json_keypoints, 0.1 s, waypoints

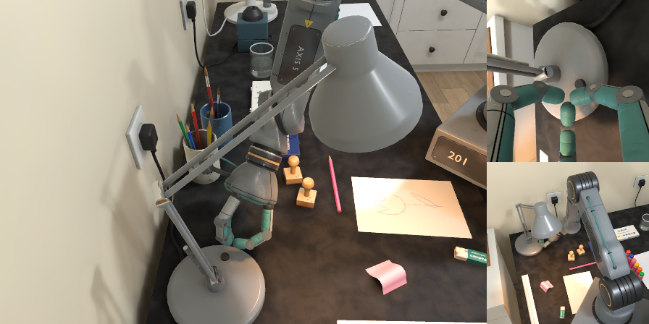R 578 -247 52, 71 18 -68, -69 -4 -73, 8, tips 0 -13 133, 9 6 132, -10 6 132. Camera 801 68 624, -47 -55 -69, -73 68 -5
{"arm": {"points": [492.9, -269.3, 134.0, 587.5, -246.5, 62.5, 568.5, -247.7, 42.4], "thumb": [0.0, -13.0, 132.7], "index": [9.4, 5.8, 131.8], "middle": [-10.0, 5.8, 132.1]}}

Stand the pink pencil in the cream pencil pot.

{"arm": {"points": [436.1, -273.6, 167.8, 530.6, -238.8, 99.3, 499.0, -231.7, 72.2], "thumb": [0.0, -19.5, 133.6], "index": [16.5, 9.7, 132.9], "middle": [-16.0, 9.7, 132.5]}}
